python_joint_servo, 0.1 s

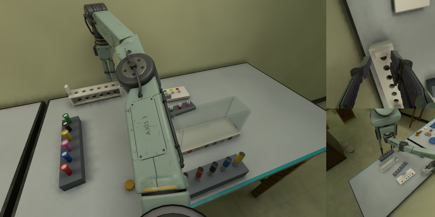R joints -16 110 -102 30 -70 101 121, 813 358 116, 0 0 -100, -97 -26 0, 40. Torso joints 610. Base. Head 10 43. Camera 237 14 485, 72 13 -69, 17 -98 0
arm.servo_j([-0.278, 1.911, -1.783, 0.531, -1.220, 1.756, 2.115])
arm.gripper.move(0.040)
torso.move(0.610)
base.move(0.000, 0.000, 0.000)
head.move(0.174, 0.756)

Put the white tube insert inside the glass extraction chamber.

arm.servo_j([-0.256, 1.894, -1.782, 0.575, -1.219, 1.730, 2.134])
